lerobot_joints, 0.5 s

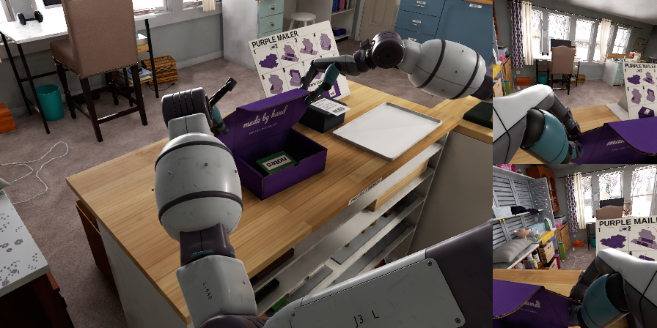R joints 50 50 -34 107 56 -50 55, 752 -189 173, 14 62 -77, 99 -10 10, 0, tips 22 48 153, 29 66 154, 6 67 154. L joints 52 35 -28 99 60 -58 36, 785 114 174, 3 -64 -77, -99 10 -12, 0, tips 22 -48 153, 30 -66 154, 6 -68 155. Torso joints 531. Base. Camera 105 647 652, 61 -56 -57, -68 -74 0
{"right_j1.pos": 50.1, "right_j2.pos": 49.8, "right_j3.pos": -34.3, "right_j4.pos": 107.4, "right_j5.pos": 55.6, "right_j6.pos": -49.8, "right_j7.pos": 55.2, "right_grip.pos": 0, "right_thumb_x.pos": 21.7, "right_thumb_y.pos": 48.0, "right_thumb_z.pos": 152.7, "right_index_x.pos": 29.2, "right_index_y.pos": 65.9, "right_index_z.pos": 153.8, "right_middle_x.pos": 6.1, "right_middle_y.pos": 66.9, "right_middle_z.pos": 154.3, "left_j1.pos": 51.8, "left_j2.pos": 35.0, "left_j3.pos": -28.2, "left_j4.pos": 98.8, "left_j5.pos": 60.4, "left_j6.pos": -58.0, "left_j7.pos": 35.9, "left_grip.pos": 0, "left_thumb_x.pos": 21.8, "left_thumb_y.pos": -48.4, "left_thumb_z.pos": 152.8, "left_index_x.pos": 30.2, "left_index_y.pos": -66.0, "left_index_z.pos": 153.9, "left_middle_x.pos": 6.0, "left_middle_y.pos": -67.6, "left_middle_z.pos": 154.7, "t1.pos": 531.1, "forward.pos": 0.0, "left.pos": 0.0, "turn_left.pos": 0.0}

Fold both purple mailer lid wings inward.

{"right_j1.pos": 53.6, "right_j2.pos": 50.5, "right_j3.pos": -35.4, "right_j4.pos": 99.1, "right_j5.pos": 71.2, "right_j6.pos": -48.1, "right_j7.pos": 37.4, "right_grip.pos": 0, "right_thumb_x.pos": 23.5, "right_thumb_y.pos": 64.0, "right_thumb_z.pos": 147.5, "right_index_x.pos": 28.9, "right_index_y.pos": 56.1, "right_index_z.pos": 149.9, "right_middle_x.pos": 6.5, "right_middle_y.pos": 60.4, "right_middle_z.pos": 151.4, "left_j1.pos": 49.2, "left_j2.pos": 33.7, "left_j3.pos": -29.2, "left_j4.pos": 105.6, "left_j5.pos": 47.4, "left_j6.pos": -59.4, "left_j7.pos": 50.0, "left_grip.pos": 0, "left_thumb_x.pos": 22.7, "left_thumb_y.pos": -64.5, "left_thumb_z.pos": 147.1, "left_index_x.pos": 29.5, "left_index_y.pos": -56.3, "left_index_z.pos": 149.9, "left_middle_x.pos": 6.4, "left_middle_y.pos": -61.0, "left_middle_z.pos": 151.3, "t1.pos": 531.4, "forward.pos": -0.1, "left.pos": 0.1, "turn_left.pos": 0.0}
